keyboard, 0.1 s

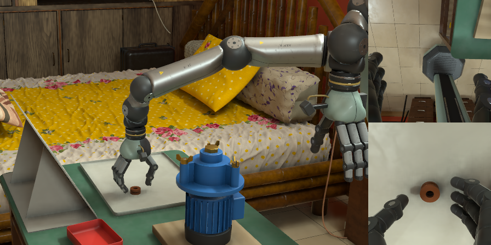R -127 743 1691, 0 100 1, -92 0 -40, 62, tips 0 -41 145, 23 38 147, 0 39 147, -23 39 147. L 316 442 1147, 0 100 0, -37 0 93, 126, tips 0 76 145, 23 -74 147, 0 -74 147, -23 -74 147. Base. Camera 781, 1 31 95, 100 -2 0

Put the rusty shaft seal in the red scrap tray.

R> f5 x22 thumb 0 3 0 index 0 -4 0 middle 0 -4 0 ring 0 -4 0
